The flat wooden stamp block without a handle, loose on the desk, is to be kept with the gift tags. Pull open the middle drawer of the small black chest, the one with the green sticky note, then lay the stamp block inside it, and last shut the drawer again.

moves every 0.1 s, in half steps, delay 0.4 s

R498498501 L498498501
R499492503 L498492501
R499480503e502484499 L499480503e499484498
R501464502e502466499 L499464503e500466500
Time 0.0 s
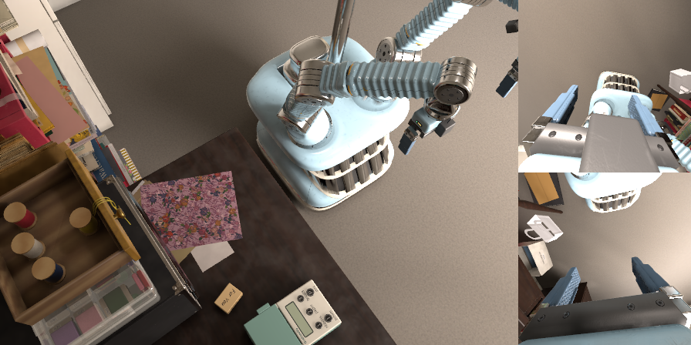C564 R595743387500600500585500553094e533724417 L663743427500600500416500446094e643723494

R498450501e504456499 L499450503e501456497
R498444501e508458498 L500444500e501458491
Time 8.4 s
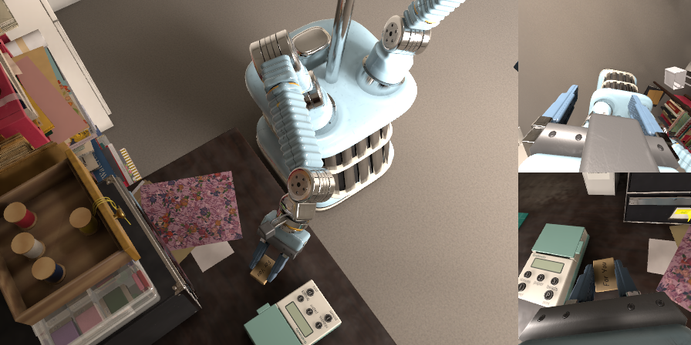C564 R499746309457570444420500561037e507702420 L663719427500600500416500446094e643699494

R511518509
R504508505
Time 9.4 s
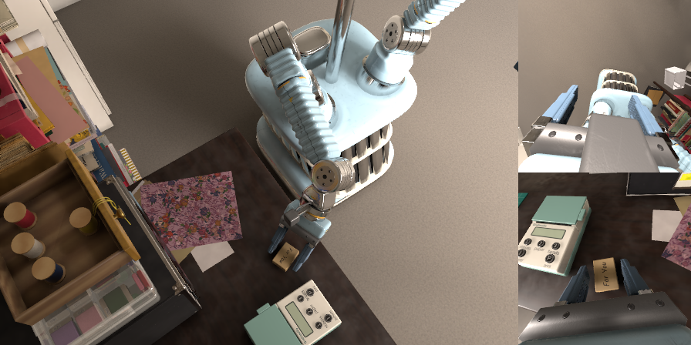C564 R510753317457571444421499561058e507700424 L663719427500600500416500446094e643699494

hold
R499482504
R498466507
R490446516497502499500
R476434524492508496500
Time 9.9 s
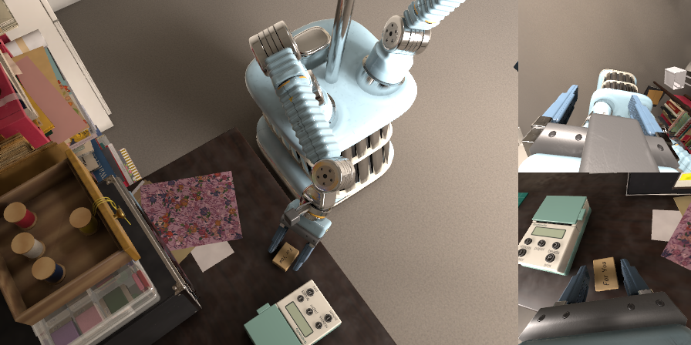C564 R510753317457571444421499561058e507700424 L663719427500600500416500446094e643699494

R454430533479520492500
R432436538465530490500
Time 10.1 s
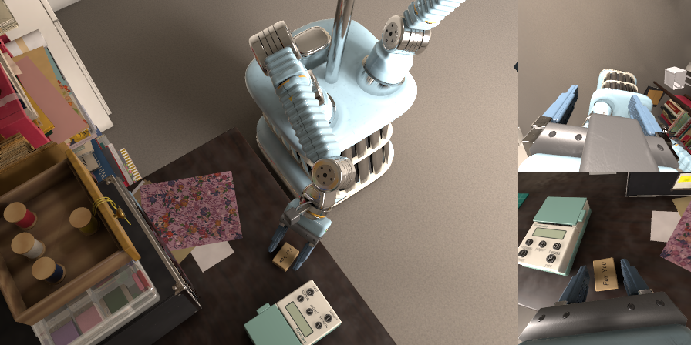C564 R510751317457571444421499561058e507700424 L663719427500600500416500446094e643699494

R420446539456536486500
R422456539454536485478
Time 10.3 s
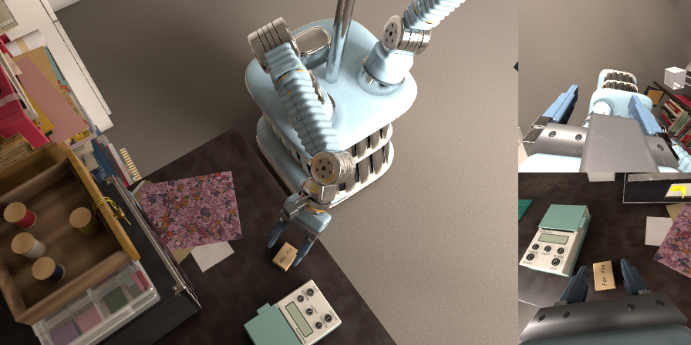C564 R509746319457570444421501562058e507700426 L663719427500600500416500446094e643699494

R423464536451534484500e495496564
R421468537449532482500
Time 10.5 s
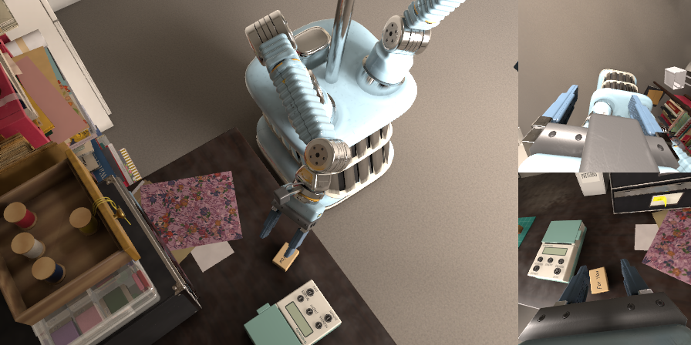C564 R503739322454567441427509567058e505699431 L663719427500600500416500446094e643699494

R421472535448530481500
R422476532450526480500
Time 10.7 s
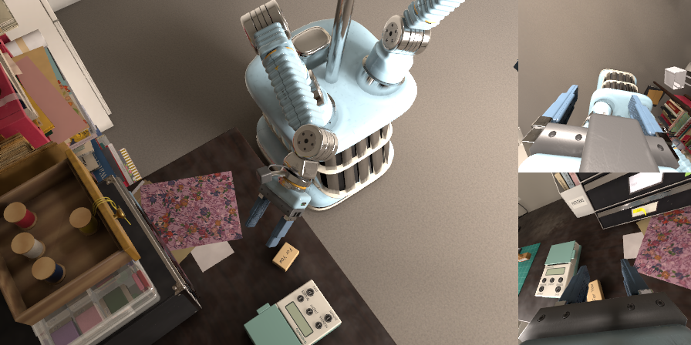C564 R495734326449559437437524574058e503698438 L663719427500600500416500446094e643699494

R424480532448524481500
R428480531447522479500
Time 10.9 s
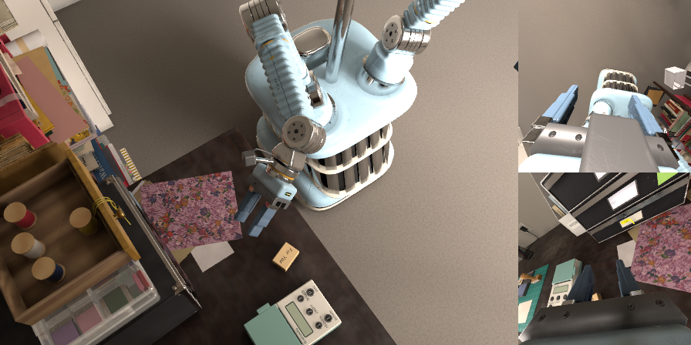C564 R487731329445551434448541575037e502698445 L663719427500600500416500446094e643699494

R427482529445520479500
R427482527445518477500
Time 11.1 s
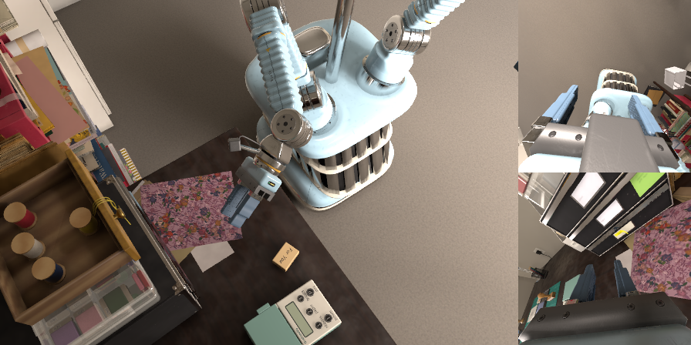C564 R479728333441542431459558570036e502698451 L663719427500600500416500446094e643699493

R430486524443514478500
R433486521445512477500
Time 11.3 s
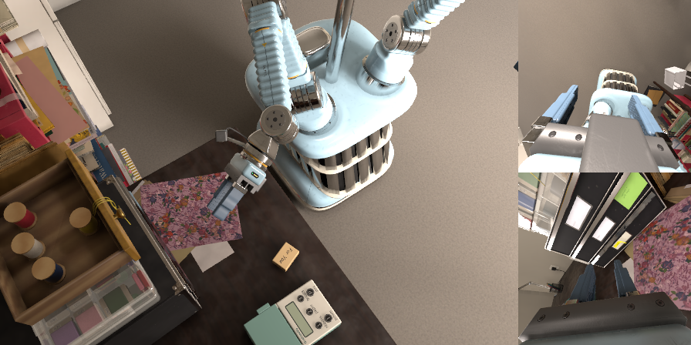C564 R471726336438534429468572561036e502698456 L663719427500600500416500446094e643699493

R443490513450508480500
R454490508457506484500
